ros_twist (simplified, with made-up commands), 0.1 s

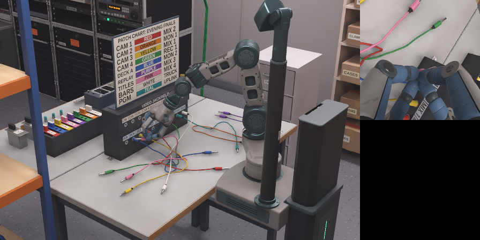R 541 144 988, 42 39 -82, 90 -13 41, 5, tips 0 -15 156, 9 0 153, 0 8 153, -15 0 156. Base. Camera -863 1605 2016, 58 -69 -43, -77 -64 0

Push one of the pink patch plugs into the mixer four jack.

twist: {linear: {x: -0.004, y: -0.211, z: 0.007}, angular: {x: 0.00, y: 0.04, z: -0.70}}
gripper: {position: 0.000}
thumb: {thumb_x: 0.000, thumb_y: 0.000, thumb_z: 0.000}
index: {index_x: 0.000, index_y: 0.000, index_z: 0.000}
middle: {middle_x: 0.000, middle_y: 0.000, middle_z: 0.000}
ring: {ring_x: 0.000, ring_y: 0.000, ring_z: 0.000}
cmd_vel: {linear: {x: 0.000, y: 0.000}, angular: {z: 0.00}}
